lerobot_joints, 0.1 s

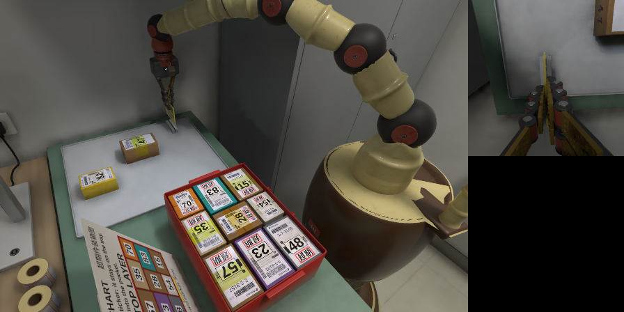R joints 48 47 14 53 0 66 32, 557 -579 124, 0 -1 -100, 98 18 0, 2. Torso joints 157. Base. Camera 657 395 672, -28 -71 -65, -94 33 5
{"j1.pos": 47.7, "j2.pos": 47.0, "j3.pos": 13.6, "j4.pos": 52.9, "j5.pos": -0.2, "j6.pos": 65.8, "j7.pos": 31.9, "grip.pos": 1, "t1.pos": 156.7, "forward.pos": 0.0, "left.pos": 0.0, "turn_left.pos": 0.0}

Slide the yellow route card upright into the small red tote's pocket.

{"j1.pos": 47.6, "j2.pos": 44.8, "j3.pos": 11.6, "j4.pos": 52.3, "j5.pos": -0.2, "j6.pos": 70.9, "j7.pos": 31.9, "grip.pos": 0, "t1.pos": 156.8, "forward.pos": 0.1, "left.pos": -0.1, "turn_left.pos": 0.0}
